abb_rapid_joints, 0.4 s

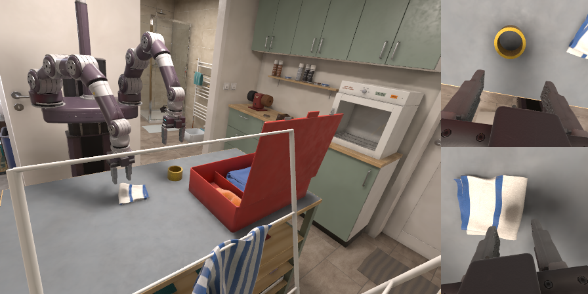R joints -23 59 12 71 0 38 19, 516 3 928, 1 0 -100, 8 -100 0, 46. L joints 10 28 19 96 0 37 -10, 458 262 1045, -1 -1 -100, 1 -100 1, 80. Torso joints 819. Base. Camera 1373 -227 1462, -70 61 -38, 61 78 13
T_ROB_R: MoveAbsJ [-22.9,58.8,11.8,71.4,-0.3,37.6,18.6], vmax, fine, tool0;
T_ROB_R: g_MoveTo 45.9;
T_ROB_L: MoveAbsJ [10.5,28.0,18.8,96.5,0.3,37.2,-10.4], vmax, fine, tool0;
T_ROB_L: g_MoveTo 80.3;
Set_torso [819.1];
Set_base [0.0,0.0,0.0];

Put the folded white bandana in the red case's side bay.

T_ROB_R: MoveAbsJ [-22.3,59.1,12.0,71.3,0.8,36.8,20.0], vmax, fine, tool0;
T_ROB_R: g_MoveTo 43.9;
Set_base [0.0,0.1,0.0];
